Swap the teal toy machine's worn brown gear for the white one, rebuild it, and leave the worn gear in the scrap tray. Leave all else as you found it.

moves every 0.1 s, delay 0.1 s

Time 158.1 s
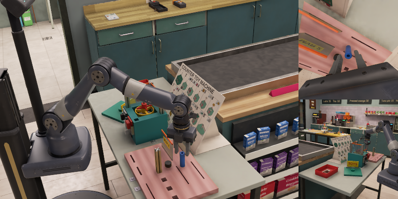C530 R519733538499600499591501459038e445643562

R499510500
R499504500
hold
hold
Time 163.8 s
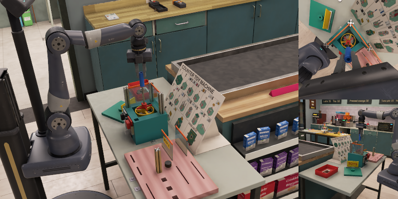C530 R479677613500600499600500497019e399616588

hold
hold
R499504500
R499510500
R499518499499499500500
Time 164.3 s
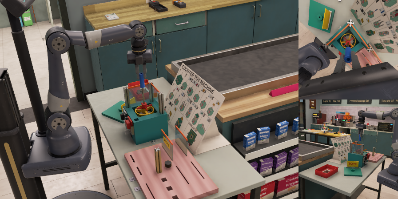C530 R479679613500600499600500497019e399616588

R500526499
R500532500
R500534499
R499529499
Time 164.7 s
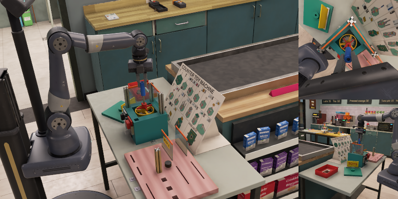C530 R479692613500600498600500498019e401616589

R499524499
R500516500
R500509500
R499504499
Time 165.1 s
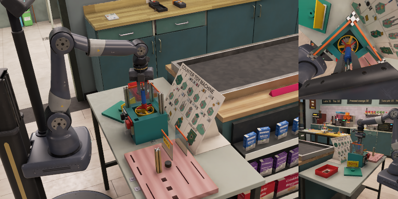C530 R479700613500600498600500498019e403617590

hold
hold
R500500499500500501500
hold
